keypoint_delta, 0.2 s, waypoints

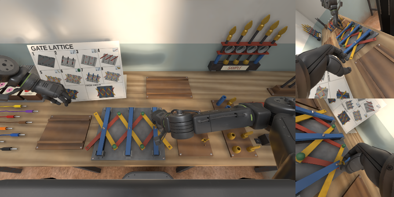R 39 528 225, 0 100 -1, -52 1 86, 5, tips 12 27 104, 13 50 105, 6 38 53, -8 35 48, -18 35 43. L -361 447 288, 0 100 0, -100 0 0, 20, tips 13 -23 104, 20 -56 105, 6 -56 105, -8 -34 56, -18 -33 50. Base. Head 0 55. Camera 597, 0 82 57, 100 0 0

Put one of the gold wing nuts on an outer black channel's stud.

R497502498497500505501500497t502507498i501494498m500500500r499501499l500500501 L500500500i500500500m500500500l500500500 B500500500
